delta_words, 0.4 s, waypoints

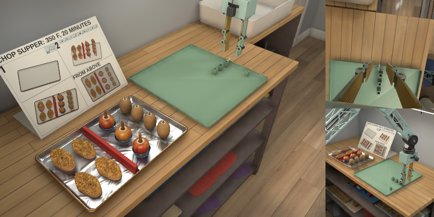R 309 654 1183, 1 100 0, 69 0 -72, 53. Camera 728, -1 65 76, 100 1 0

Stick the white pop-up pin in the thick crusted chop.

R down 33 away 1 tipaway 0 close 37
